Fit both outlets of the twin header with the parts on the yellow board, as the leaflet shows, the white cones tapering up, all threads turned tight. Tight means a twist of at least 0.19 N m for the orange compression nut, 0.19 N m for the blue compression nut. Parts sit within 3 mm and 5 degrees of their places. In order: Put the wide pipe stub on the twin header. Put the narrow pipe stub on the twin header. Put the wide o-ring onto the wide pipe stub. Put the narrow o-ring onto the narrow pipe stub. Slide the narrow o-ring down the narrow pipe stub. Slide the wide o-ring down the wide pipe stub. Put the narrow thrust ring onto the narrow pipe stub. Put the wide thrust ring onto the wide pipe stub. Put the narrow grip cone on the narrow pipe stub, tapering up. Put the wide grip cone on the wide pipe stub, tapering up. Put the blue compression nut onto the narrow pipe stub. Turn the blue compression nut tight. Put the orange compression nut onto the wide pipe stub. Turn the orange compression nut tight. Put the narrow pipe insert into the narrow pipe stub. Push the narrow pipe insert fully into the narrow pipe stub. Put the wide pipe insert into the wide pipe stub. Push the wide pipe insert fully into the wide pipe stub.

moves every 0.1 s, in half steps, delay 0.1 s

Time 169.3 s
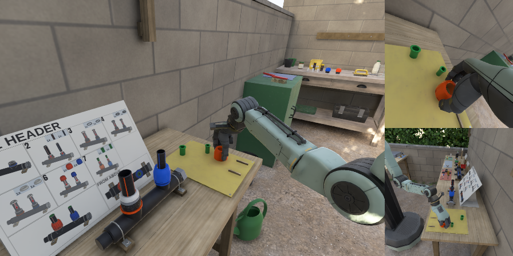C526 R532613424500600500483500599052t520518649i530590650m508590650r487548574e579566318

R486450485500486500500
R475436473500480500500r500501497
R466428461498472501500
R456428451497464500500i500494499r500501497
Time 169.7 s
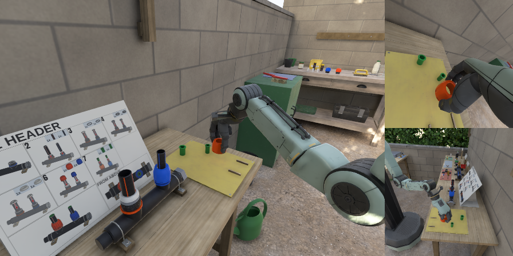C526 R528601420500600501471499596052t520518649i530590650m508590650r487549570e579566318

R452434449499462498500
R452440448500462500500
R454448447498462501500t500513498r500502499
R454454447497462500500
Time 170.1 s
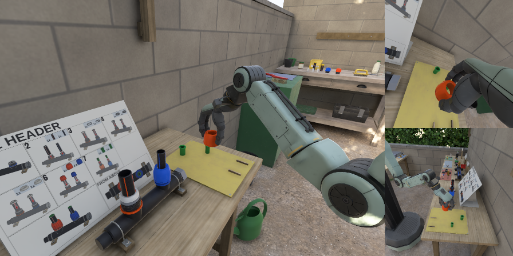C526 R518587409500600501445499584052t520518649i531590650m508590650r487550568e577566317

R452460449497462500500
R453462450498462501500
R453466450498462501500
R452468449498462501500
